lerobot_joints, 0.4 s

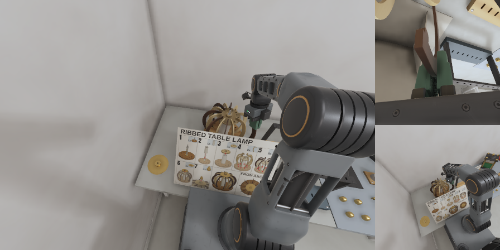R joints 3 17 105 -10 71 -32, 448 -48 240, -22 -16 -96, 56 -83 1, 5. Torso joints 476. Base. Camera 14 179 737, 61 10 -79, 17 -99 0
{"j1.pos": 2.5, "j2.pos": 17.0, "j3.pos": 105.1, "j4.pos": -10.3, "j5.pos": 70.7, "j6.pos": -32.1, "grip.pos": 5, "t1.pos": 476.0, "forward.pos": 0.0, "left.pos": 0.0, "turn_left.pos": 0.0}

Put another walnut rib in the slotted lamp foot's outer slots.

{"j1.pos": -2.5, "j2.pos": 21.4, "j3.pos": 106.1, "j4.pos": -9.5, "j5.pos": 65.9, "j6.pos": -29.0, "grip.pos": 0, "t1.pos": 476.1, "forward.pos": 0.0, "left.pos": 0.0, "turn_left.pos": 0.0}
